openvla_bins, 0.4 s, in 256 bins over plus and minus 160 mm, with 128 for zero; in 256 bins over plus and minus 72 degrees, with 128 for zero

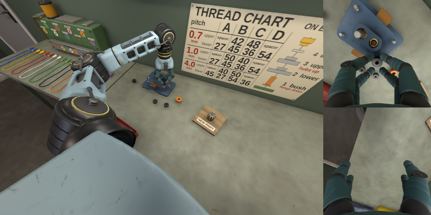R 407 177 172, -1 61 79, -4 -79 61, 112, tips 19 -66 131, 19 66 131, -19 66 131, -19 -66 131. L 12 -149 646, 0 61 80, 99 -13 10, 10, tips 18 13 131, 19 -13 131, -19 -13 131, -19 13 131. Base. Head 47 52. Camera 514, 0 -61 -79

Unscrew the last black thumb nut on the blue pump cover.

128 128 128 128 128 128 255 128 128 128 128 128 128 128 128 128 128 128 128 128 129 128 128 183 200 25 128 128 128 128 128 128 128 128 128 128 128 128 128 128 128 128 128
